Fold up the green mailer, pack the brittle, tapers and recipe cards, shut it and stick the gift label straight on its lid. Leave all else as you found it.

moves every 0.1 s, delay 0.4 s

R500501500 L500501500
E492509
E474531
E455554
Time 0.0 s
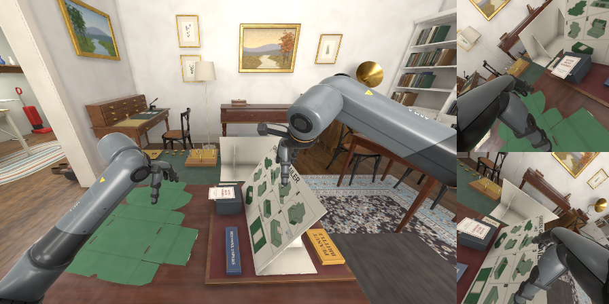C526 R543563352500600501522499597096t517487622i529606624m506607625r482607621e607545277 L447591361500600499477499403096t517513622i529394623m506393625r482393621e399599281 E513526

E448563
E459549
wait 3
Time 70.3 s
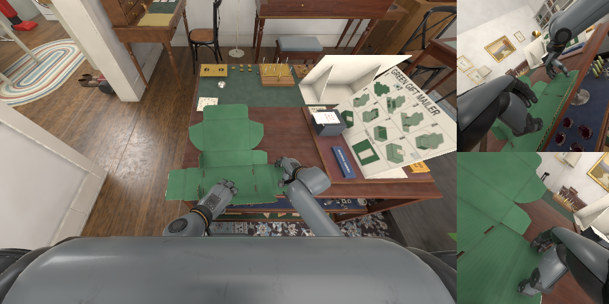C558 R561661325494600503499497600073t517502623i528591625m506592624r483592621e592610214 L504640290521593531453538420032t516478623i526430625m506429624r485429621e401602217 E500558

L509511495500483498500
L508511495500483498500
L508511494500483498500
L507512498501486499500t501496500i500505500m500505500r500505500
L504514506500493500500
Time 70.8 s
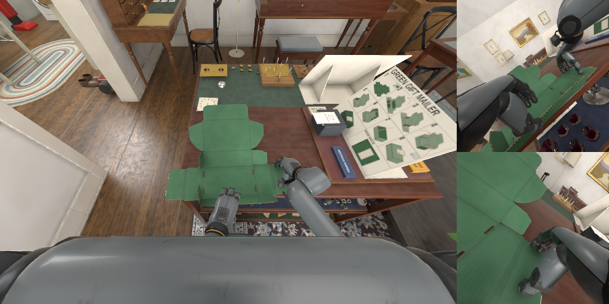C558 R561661325494600503499497600073t517502624i528591625m506592625r483592621e592610214 L508645286512591539487540409032t516478623i526430625m506429624r485429621e421608201 E500558

L501516512t500496500i500505500
L500516513t500497500i500505500m500505500r500505500
L500513512499500500500t500497500i500505500
Rm500505502 L500508510496500500500t500497500i500505500m500505500r500505500
L500503509494500500500t500496500i500505500m500505500r500505500
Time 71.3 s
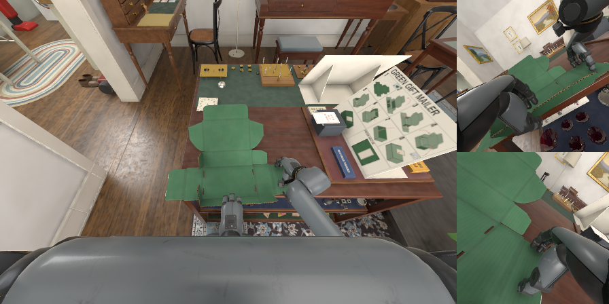C558 R560661325494600503499497600073t517502624i528591625m506592625r483592621e592610214 L510651286506591542506541409024t517474623i525434625m506434624r486434621e431611200 E500558

L501502508494500500500i500505500m500505500r500505500
L501501510492500499500t500496500i499505500m500505500r500505500
Rm500504501 L500499512489500499500t500496500i499506500m500505500r500505500
L500498513487500500500t500496500i499506500m500505500r500505500
L500498514486500500500t500501500m500505500r500505500e519506505
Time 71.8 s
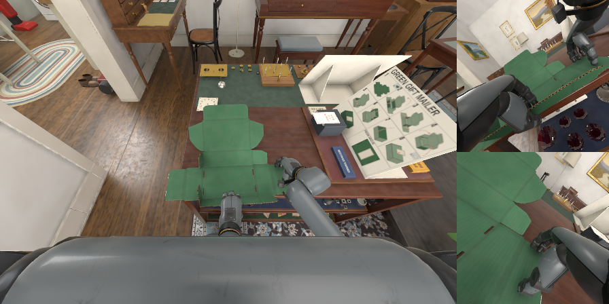C558 R561661325494600503499497600073t517502624i528591625m506592625r483592621e592610214 L510654290506593536506536407013t517470623i525441625m506440624r486440621e433612201 E500558

L500498514486500499500t500495498i500503498m500500499r500505500e514509513
L500499512488500500500t502485495i499507496m500502498e509509516
R501505497496499501500t501498501i501506500m500510501r500505500 L500501508492500500500t503474490i499512494m500504497e507507512
R500486492497496501500t501493500i501511500m500517500r499511500 L501501505t503474489i499513493m500505497r500505498e504503505
R498473494496496503500t500485498i501511500m500521499r499514500 L501501504499500500500i499515493m500505497r500506497e501502505
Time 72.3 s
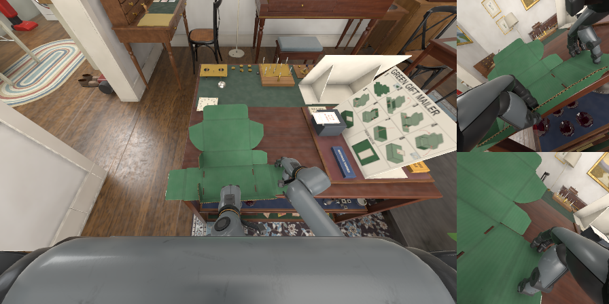C558 R560661325494600503499497600073t517502624i528591625m506592624r483592621e592610214 L510653295508599512506512401003t517467623i524449625m506448624r487448621e442615204 E500558

R495474503492500507500t499487498i501506499m500509499 L500501504499501500500t503476490m500506498e497503509
R493483510489504511500i500504499m500500499 L499502507e496504513
R492487513488505512500m500495500 L499502511499502500500m500505498e496505516
R492488513488506512500 L499502512498502500500e496506517
R493487512489506511500 L499501512498502500500e497506518
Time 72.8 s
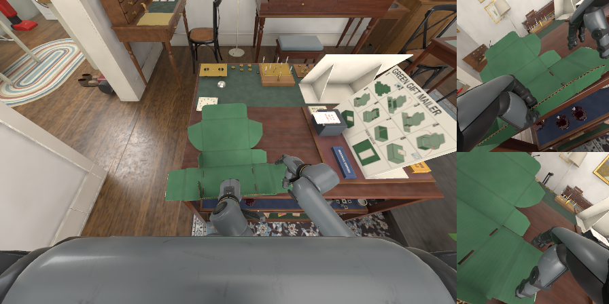C558 R559652322488599495496504600096t517491623i529602625m506612624r482606621e597608216 L509652297508600505505504400000t517463622i524449624m506448623r487449621e442617208 E500558

R493486511489506511500 L499501511498502500500e496505518
R492487511489506512500 L499501510498502500500e496503517
R492488512489506512500 L499504507e496502512
R492488512489505511500 L499510503
R493488512489505511500 L500513502498500500500
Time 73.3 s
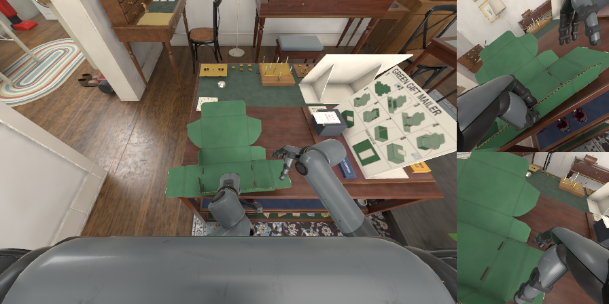C558 R555645327468592479503524597096t517487622i529606623m506607624r482607621e597611227 L509652302509600502502502400000t517463622i524449624m506449623r487450621e440619215 E500558

R493488512489506512500 L500513504495500501500e500503511
R494491510491505509500 L500512505494500501500t504475489r500502499e500503513
R497497507496502504500 Le500502507
hold
R501501501
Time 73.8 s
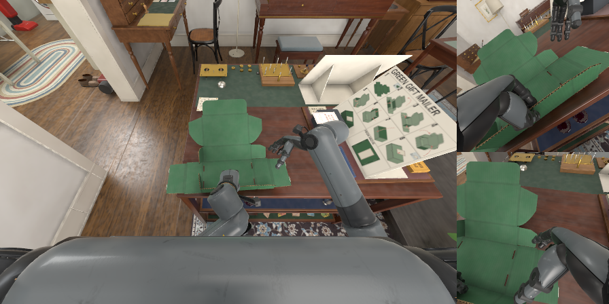C557 R549636334443574464506547588096t517487622i529606623m506607624r482607621e593615244 L509653306509600498500498400000t517463622i524450624m506450623r487451620e439621223 E500558

hold
hold
hold
R501503503
R501504503
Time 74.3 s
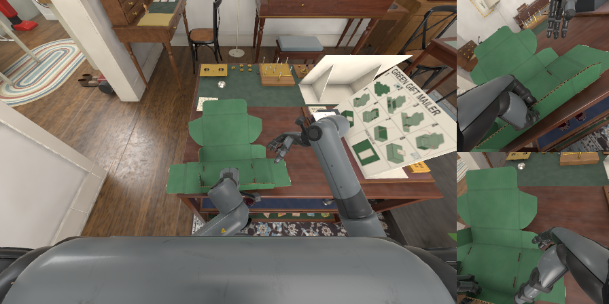C558 R548634335440571463506550586096t517487622i529606623m506607624r482607621e592615246 L509653307509600496500496400000t517463622i524449624m506450623r487451620e439621225 E500558

hold
hold
hold
hold
Rt500499500i500502499
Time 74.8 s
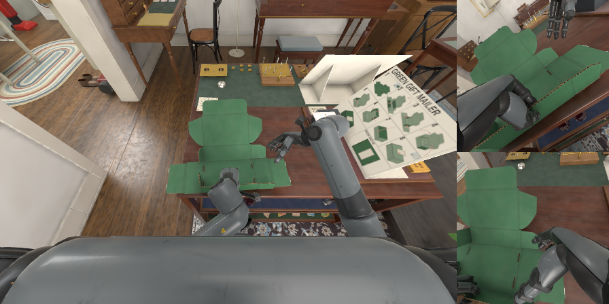C558 R548635335440571463506550586096t517487622i529606623m506607624r482607621e592615246 L509653307509600496500496400000t517463622i524449624m506450623r487451620e439621224 E500558

Rt500492497i501509496m500505498r500503499
Rt500485492i502514492m500513492r499508495
Rt500481489i502519488m500516489r498517489
Rt500484488i502515487m500515488r498519486
Rt500490491i501511490r499512490
Rm500508494r499507494
Ri500502498m500505496r500504496
hold
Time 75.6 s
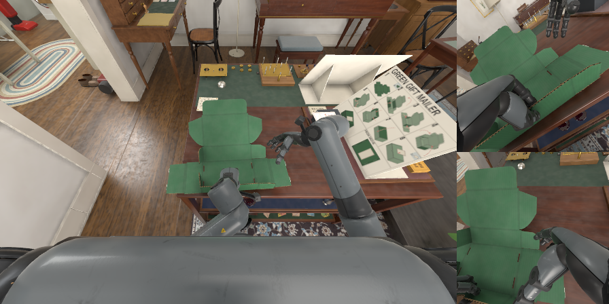C558 R548635335440571463506550587096t517473615i531619616m506618618r481615616e592615246 L509653307509600496500496400000t517463622i524449624m506450623r487451620e439621224 E500558

R499505508500499500500r500502498
R496510518500496499500
R494513525499494498500
R493514527499494498500
R495516525499495498500
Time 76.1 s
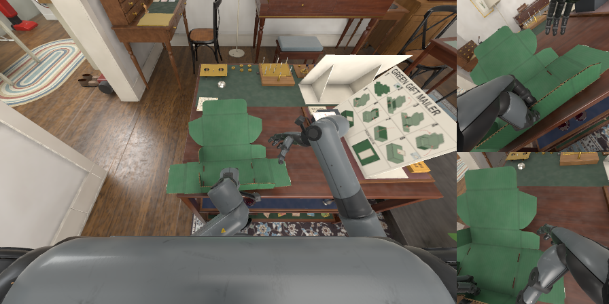C558 R548635336440571463506550587096t517464607i532630607m506631607r480630604e592615247 L509653307509600496500496400000t517463622i524449624m506450623r487451620e439621225 E500558

R497517520497497497500
R498517516496498497500
R498517516496498497500
R493515509497499497500
R485510499499499497500
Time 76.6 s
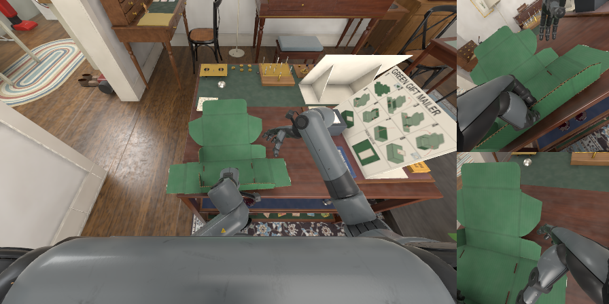C558 R545642347447572455498552586096t517464607i532630607m506631607r480630604e590612262 L509653306509600496500496400000t517463622i524449624m506450623r487451620e439621224 E500558

R480508491500498497500
R478507489
R478507489500498498500
R477507490500498497500 L500512499
R482502487502501502500
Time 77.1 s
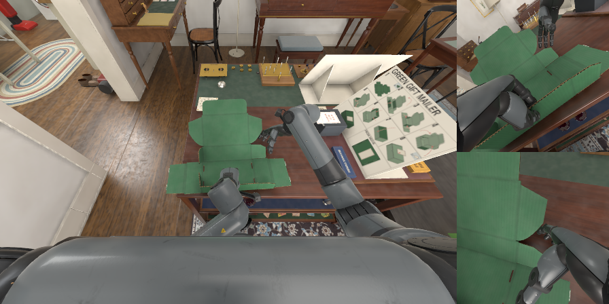C558 R540648350452572450499556583096t517464607i532630606m506631607r480630604e586612266 L509653306509600496500496400000t517463622i524449624m506450623r487451620e439621224 E500558

R491494482505505509500
R498493480507507513500
R499499481508507514500
R499503484508507514500r500499501
R499505486507506514500
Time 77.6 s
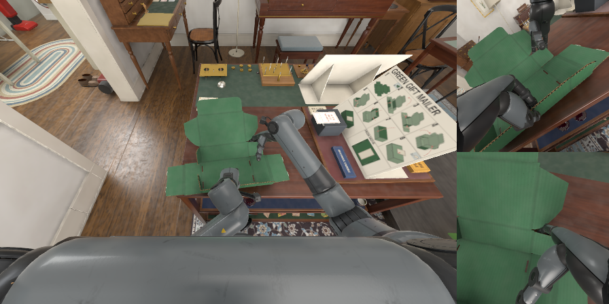C558 R530650343452574452499554584096t517464607i532630606m506631607r479631603e585616258 L509653306509599496500496400000t517464623i524449624m506450622r487452619e439621224 E500558

R500507486505504510500r500499502
R500507486504502505500
R500507487505500502500r500499502
R500507488505500501500
R501508491507500500500r500498501
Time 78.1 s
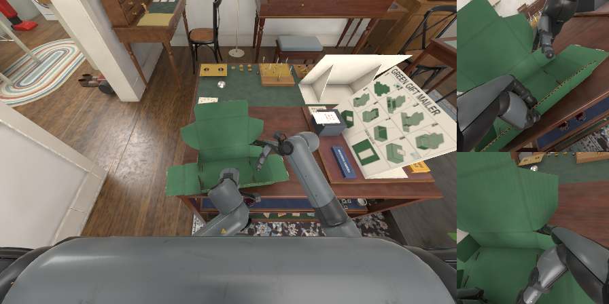C558 R529648335432566469499541591096t517464607i532630606m506631607r479632603e584619240 L509653306509599496501496400000t517464623i524449624m506450622r487452619e438621224 E500558

R501511494510500500500
R501511496511500500500i500498501m500499501
R501511498509500500500
R501509499505500500500r500501499
R501507499502500500500i500496503
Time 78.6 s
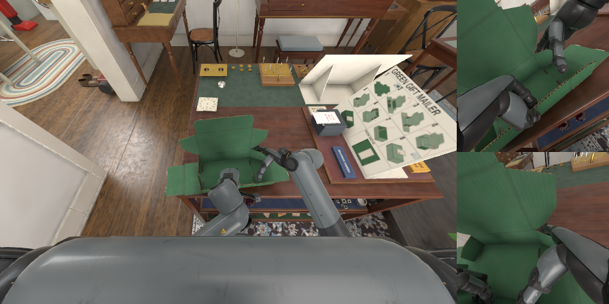C558 R530651329428567480499528596096t517464607i532631605m506632607r480630605e582618225 L509653306509599496501496400000t517464623i524449624m506450622r487452619e438621224 E500558

hold
Rt496501500i499495504
Rt495501500
R500506502499499499500i499495504 L499511501499498501500e498500503
R499504506497497499500t494501500i499494504 L500511502500494501500e496501509
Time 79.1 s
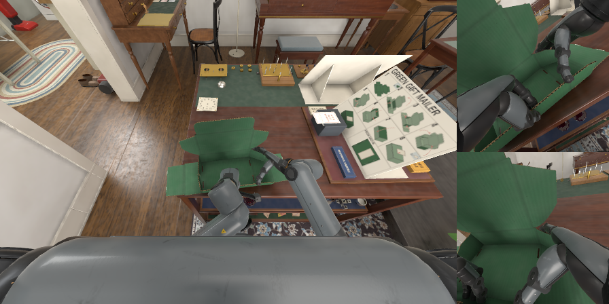C558 R530653328428568487498517599096t520462606i532632604m506631607r480630604e582617222 L509653306509599496501496400000t517464623i524449624m506450622r487452619e438621224 E500558

R499502509496496500500t494501500 L501511503502491501500e499501508
R500500510496495500500t494501500i499495504 L502511504502490501500
R500501508497496500500 L502511504500493500500
R499502504500498500500 L502512504498497500500e501501507
R498505502503499500500t502500500i500500501 L502512504496499500500e497501513
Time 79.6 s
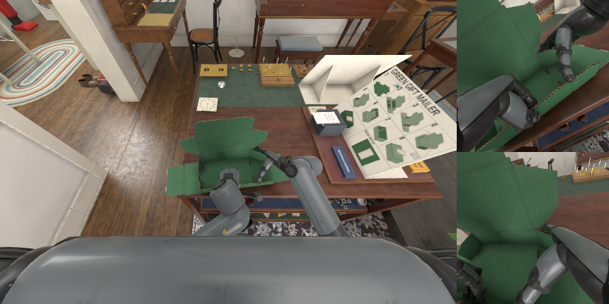C558 R530653330429568482496521598096t517463606i532629607m506631608r480631604e583618226 L509653307509600499509499400000t517464622i524450623m506450622r487451620e438622227 E500558

R498508501506500501500t504499500i500501500 L501512504495500500500e498501513
R500508500506500501500i500501499 L501512504495500500500e499501509
R499508500
Ri500501498
hold
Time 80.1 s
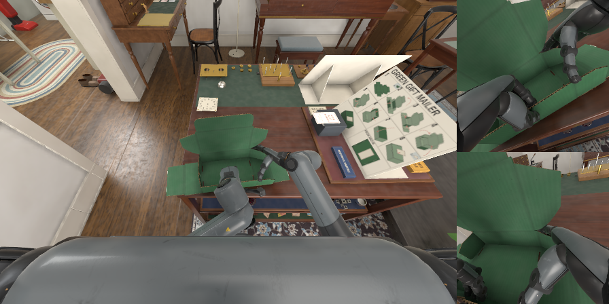C558 R530653332429568481492520598096t517463606i532628609m506631608r479631604e584618229 L509653309509600497515496401000t516464622i524451623m506450622r487450620e439622231 E500558

Rt495501501i500502499 Lt504476490i499512494r500503499
Rt494501500i500502499 L502510500500500500500t502488496i500506497m500502499r500501499
Rt493501500 L502508500t500501500i500499500m500499500r500500499
L502506500500500500500r500499500
Rt492501500 L502503499t500501500i500498500m500498500r500498500
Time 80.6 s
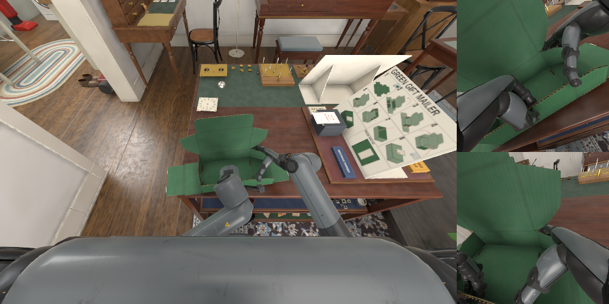C558 R530653332429568481492518598096t521462606i532629607m506631608r479631604e584618228 L509653310509599495515494401000t516464622i524451623m506450622r487450620e439622233 E500558

L501499499501500500500t500501500i500498500m500498500r500497500
Rt491502501 L501496499502500500500t500503500i500497500m500497500r500497500
Rt491502500 L501490499502500500500t501509501i501485501m500487501r499489500
L500481499502500500500t501512501i502484501r499484501
Rt491502500 L500475498503500500500t501508500i501484500m500487501e501501507
L501475498503500501500t500504500i501493500m500492501r499492500e499501511
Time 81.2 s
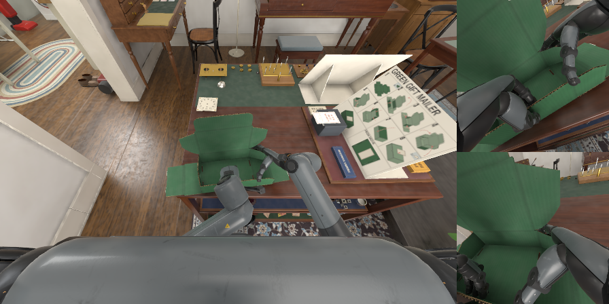C558 R529653331429568481492519598096t519462606i532630606m506631608r479631604e584618228 L509653309509600496514495401003t516466623i524447624m506447623r487447620e438622231 E500558

L490480499504504499500i500498500e485498504
Rt491502501 L474486501507509497500e461491492
L463492501509513495500r500499500
L460493502509515494500
L461493501509515495500
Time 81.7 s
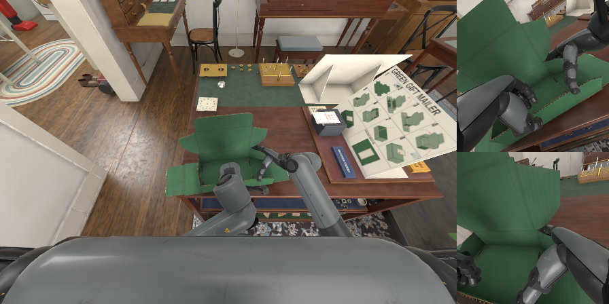C558 R529653331429568481492519598096t518463606i532630606m506631608r479631604e584618228 L509641308509600502514501401031t517477623i526429624m506430624r485430621e435622233 E500558

L462493501509514495500
Rt494502501i500499501 L462495501509514495500e443449481
Rt495502501 L461497501510514495500e446439485
L461500500510514494500
Rt495502501 L462503499509515494500
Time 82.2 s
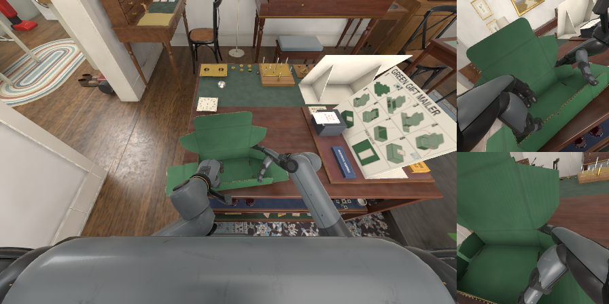C558 R530653331429568481492519598096t515463606i532630606m506631608r479631604e584618228 L492636308519597513492515402032t516478623i526430624m506429624r485429621e410611225 E500558

L462506498509515494500
Rt496502501i500499501 L461509498509514495500
L460512498509514495500
Rt496502501i500498501 L460515498509514495500
L460517499509514495500
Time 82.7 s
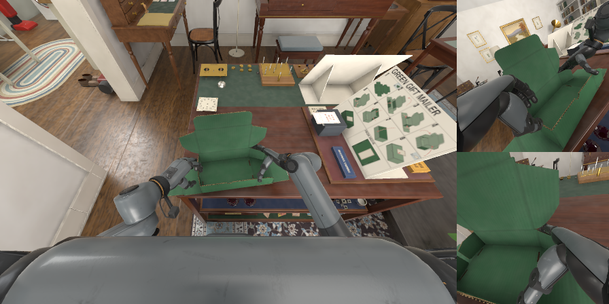C558 R529653331429568481492519598096t515463606i532630606m506631608r479631604e584618228 L471634308533591523468534412032t516478623i526430624m506429624r485429621e385581214 E500558

Rt496502501 L461518499509514494500
Ri500499500 L462519498509514494500
Rt496502501 L463521498509514495500
L466524499509514495500
Ri500501500 L469528501509514495500
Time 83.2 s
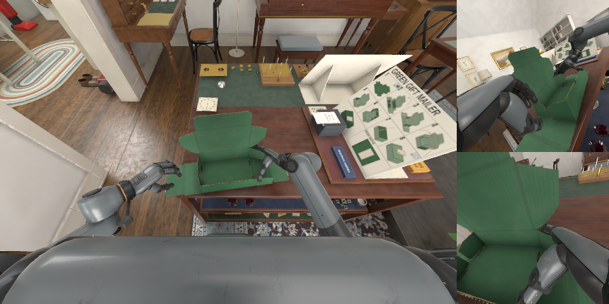C558 R529653331429568481492519598096t516463606i532629607m506631608r479631604e584618228 L448639306550582528449554433032t516478623i526430624m506429624r485429621e385574207 E500558

Rt496502501 L474533502509514495500
L479537503509514495500
Rt497502501 L484540504508515495500
L487541504508515495500
L492530504506511497500
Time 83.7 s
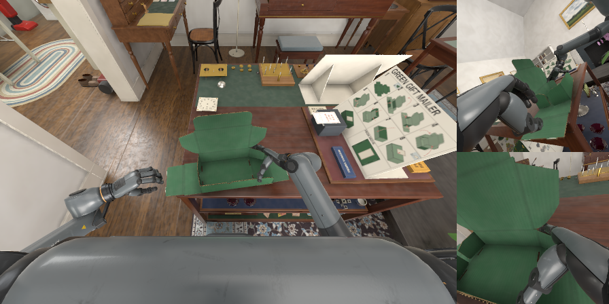C558 R529653331429568481492519598096t516463606i532629606m506631608r479631604e584618228 L431649305564572527441569457032t516478623i526430624m506429624r485429621e385581216 E500558

L498515503
Ri500499501
hold
hold
Rt496503502
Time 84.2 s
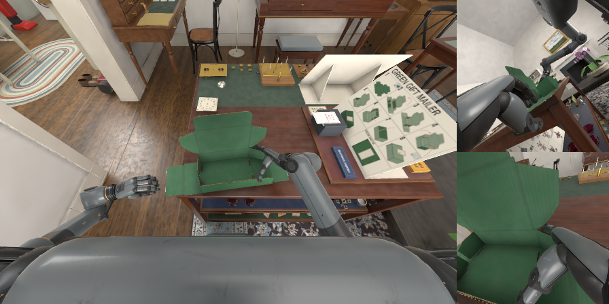C558 R529653331429568481491519598096t517463606i532630606m506631608r479631604e584618227 L423667306577561520441579485032t516478623i526430624m506429624r485429621e394599239 E500558

hold
Rt495503502i500499500 L499502500
hold
hold
L500504501
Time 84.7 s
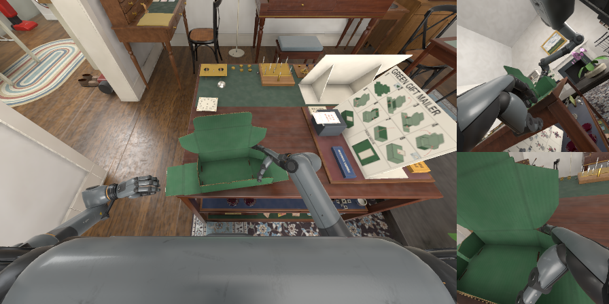C558 R529653331429568481491518598096t517463606i532630606m506631608r479631604e584618228 L424668306576562519440579485032t516478623i526430624m506429624r485429621e393599239 E500558

L501513501
L502523501
L503527502
L506525503500500500500
L520517504
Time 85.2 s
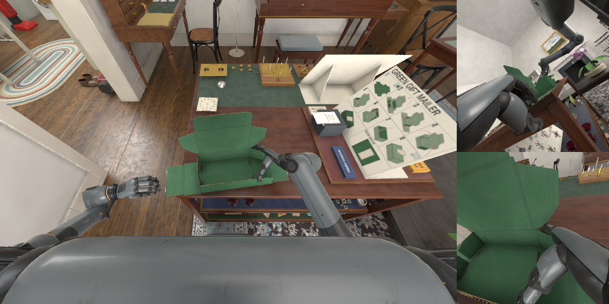C558 R529653331429568481491518598096t517463606i532629606m506631608r479631604e584618228 L424670306576562519440579485032t516478623i526430624m506429624r485429621e394601241 E500558

Ri500501500 L533506505
L527485504
L512466503500500501500
Ri500499501 L503463503499498505500
L500469504498496509500
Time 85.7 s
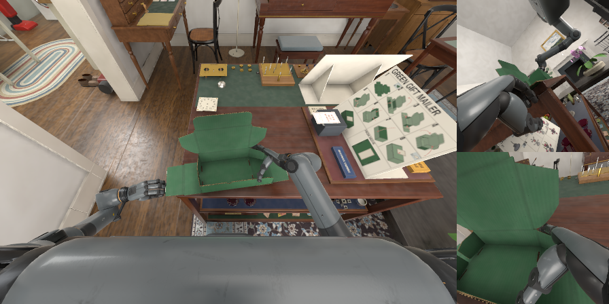C558 R529653331429568481491519598096t517463606i532630606m506631608r479631604e584618228 L433679307577561519440579485032t516478623i526430624m506430624r485429621e401607245 E500558

Rt495503502 L500472505497495510500
L502475505497495509500
Ri500498501 L507483508
L514490511500499499500m500499500
L521485510501500497500
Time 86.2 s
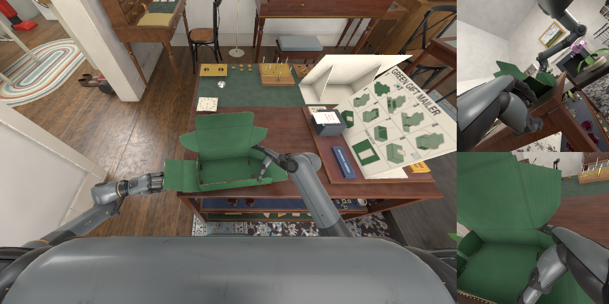C558 R529653331429568481492519598096t517463606i532631606m506631608r479631604e584618228 L435664309569569521433572481032t516478623i526430624m506430624r485429621e391596233 E500558

L526477506502500496500e500499493
L529477504502500495500
Rt494504502 L532483504502500494500
L532490505502500493500
Ri500499501 L532496505502500493500m500498501
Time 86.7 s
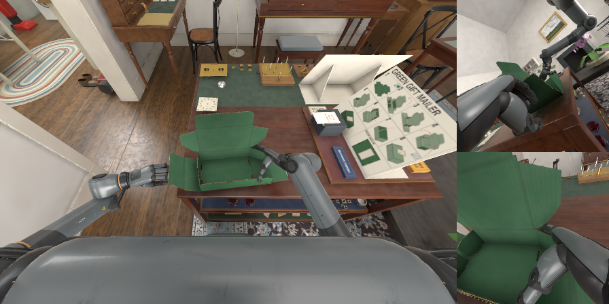C558 R529653331429568481492519598096t517463606i532630606m506631608r479631604e584618227 L444651313567571522432570478032t516478623i526430624m506430624r485429621e387590228 E500558

L532499505502500495500
Ri500499501 L532501505
L526504506499502502500m500500499
L519505506498504506500m500501499
L517507505498504508500i500496501
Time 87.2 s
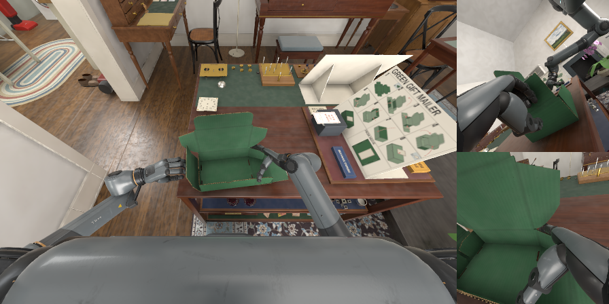C558 R529653331429568481492518598096t517463606i532630606m506631608r479631604e584618228 L460645315574563525440578480032t516478623i526430624m506429625r485429621e390594228 E500558

L517508506497504509500i500494502
L514507505497502512500i501494502
L508505503496501515500i500497501
L505505501496500516500i500501500m500500501
L505506501496500516500t501499500
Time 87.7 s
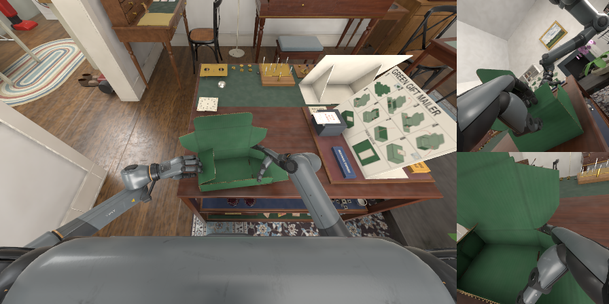C558 R529653331429568482492518598096t517463606i532630606m506631608r479631604e584618228 L473647318569570518433572482032t516478623i526430624m506429624r485429621e391597236 E500558

L505505502496500515500t501498500i500502499
L505505502495500516500
L505507501495500517500
L505509501495500517500t501497500
L505509502495500517500t501496500i500501500m500501500r500504500
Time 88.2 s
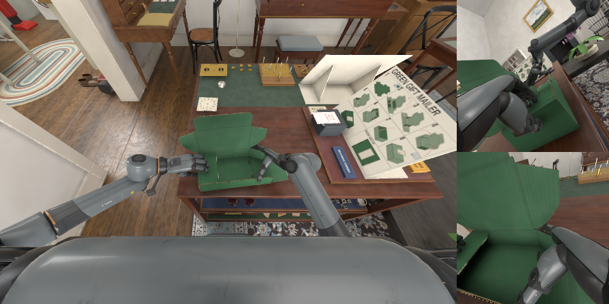C558 R529653331429568482492518598096t517463606i532630606m506631608r479631604e584618228 L475649319547587512415548479033t516479623i526429625m506429624r485429621e385587246 E500558

L504510502495500517500t501492499i500503500m500502500r500505500
L502515501496502516500
L501521501497505514500r500500501
Ri500500501 L502523500496506513500t501494499
L502521500496506512500t501493499i500501500r500501500
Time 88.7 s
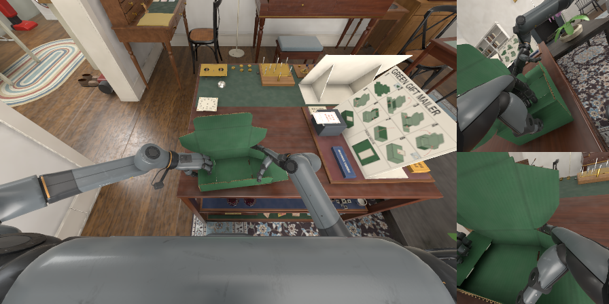C558 R529653331429568482492518598096t517463606i532630606m506631608r479631604e584618228 L477651319520598505405521476034t516480624i526430624m506429625r485431621e382575261 E500558

Rt494504503 L500514501498504506500t501491498i500503499m500501499r500503499
L498507501500501499500t501488498i500505499m500503499
Ri500498501 L496503501500500495500t501488498
L496502502500500495500t501488498i500505499m500503500
Ri500498500 L497502502501500495500t501488498i500506499m500503500r500502499
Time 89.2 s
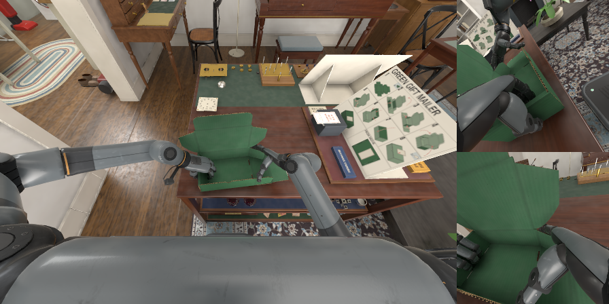C558 R529653331429568482492518598096t517463606i532631606m506631608r479631604e584618227 L476660319496600500401496485030t516478623i525432624m506431624r486433621e388570278 E500558

L497502503501500495500t501488497i499508498m500504499r500503499
Rt494504502 L496502503501500495500t501487497i499509498m500505499
L496502503501500495500t501486497i499509498m500505499
L496502502500500495500t501486496i499510497m500506498
L496502502500500496500t501485496i499512496m500507497r500503499
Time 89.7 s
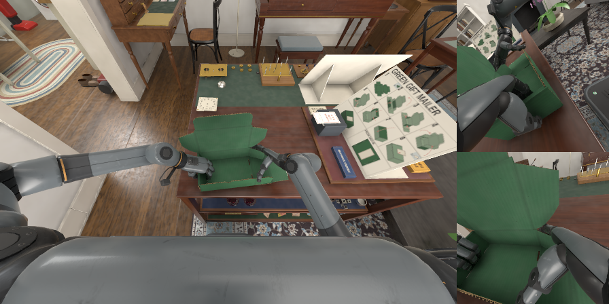C558 R529653331429568482492518598096t517463606i532629606m506631608r479631604e584618228 L475660319504600501401505485024t517473623i525434624m506432624r486433621e387572274 E500558

L497503502500499503500t501484496i499513496m500508497r500504499
L499505502499499511500
Ri500500501 L501506503498500515500t502484495i499513496r500504499
L501508502497500515500t502483495m500507498
L500509502497499516500t502480493
